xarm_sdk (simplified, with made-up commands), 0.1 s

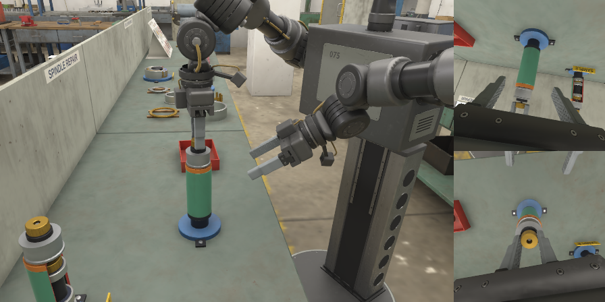R 593 -14 1054, 0 0 -100, 33 95 0, 29. L 497 66 1009, 64 -52 -57, 63 78 0, 84. Base. Camera 909 569 1353, -50 -75 -44, -84 55 2
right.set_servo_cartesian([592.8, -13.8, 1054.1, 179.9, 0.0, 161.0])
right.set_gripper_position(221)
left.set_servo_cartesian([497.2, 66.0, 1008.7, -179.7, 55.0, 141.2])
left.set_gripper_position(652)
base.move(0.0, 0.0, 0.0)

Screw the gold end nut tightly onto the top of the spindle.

right.set_servo_cartesian([592.3, -14.5, 1053.0, 179.9, 0.0, 161.0])
right.set_gripper_position(321)
left.set_servo_cartesian([497.1, 65.7, 1008.7, -179.8, 55.0, 141.2])
base.move(0.1, 0.0, 0.0)
